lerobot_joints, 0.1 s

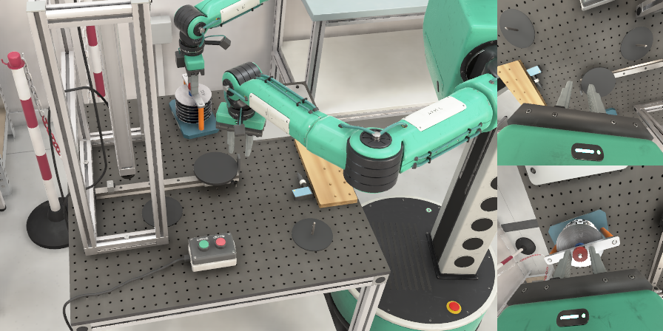R joints 85 11 -93 48 -92 84 -157, 773 -92 124, 0 0 -100, -25 97 0, 35. L joints 93 40 -99 93 92 -83 -51, 636 216 176, 0 0 -100, 98 -22 0, 30. Torso joints 642. Base. Camera 651 1314 1231, -2 -70 -71, -100 -1 4
{"right_j1.pos": 84.8, "right_j2.pos": 10.6, "right_j3.pos": -92.5, "right_j4.pos": 48.5, "right_j5.pos": -91.6, "right_j6.pos": 83.7, "right_j7.pos": -156.5, "right_grip.pos": 31, "left_j1.pos": 93.5, "left_j2.pos": 40.2, "left_j3.pos": -98.6, "left_j4.pos": 92.5, "left_j5.pos": 92.1, "left_j6.pos": -83.2, "left_j7.pos": -50.7, "left_grip.pos": 28, "t1.pos": 642.1, "forward.pos": 0.0, "left.pos": 0.0, "turn_left.pos": 0.0}

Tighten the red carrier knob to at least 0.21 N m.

{"right_j1.pos": 84.9, "right_j2.pos": 10.7, "right_j3.pos": -92.5, "right_j4.pos": 48.6, "right_j5.pos": -91.6, "right_j6.pos": 83.8, "right_j7.pos": -156.6, "right_grip.pos": 31, "left_j1.pos": 93.5, "left_j2.pos": 40.2, "left_j3.pos": -98.6, "left_j4.pos": 92.5, "left_j5.pos": 92.1, "left_j6.pos": -83.2, "left_j7.pos": -50.7, "left_grip.pos": 28, "t1.pos": 642.1, "forward.pos": 0.0, "left.pos": 0.0, "turn_left.pos": 0.0}
